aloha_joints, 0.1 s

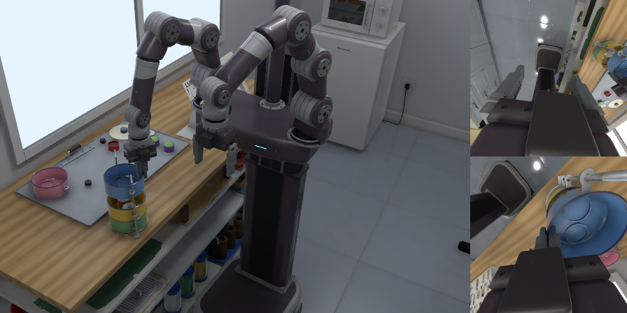R joints 13 14 44 105 0 16 -74, 359 -259 191, 1 0 -100, 88 -48 1, 7. L joints -21 10 16 98 0 55 21, 410 58 387, 0 0 -100, 0 -100 0, 94. Torso joints 880. Base. Camera 1352 652 1174, -72 -41 -56, -51 86 4
[-0.359, 0.183, 0.277, 1.717, 0.000, 0.964, 0.359, 1.00, 0.229, 0.239, 0.767, 1.838, -0.007, 0.283, -1.290, 0.07, 0.880, 0.000, 0.000, 0.000]

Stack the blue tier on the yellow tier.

[-0.360, 0.182, 0.278, 1.718, -0.001, 0.965, 0.360, 1.00, 0.231, 0.311, 0.808, 1.798, -0.012, 0.202, -1.286, 0.00, 0.881, 0.000, 0.000, 0.000]
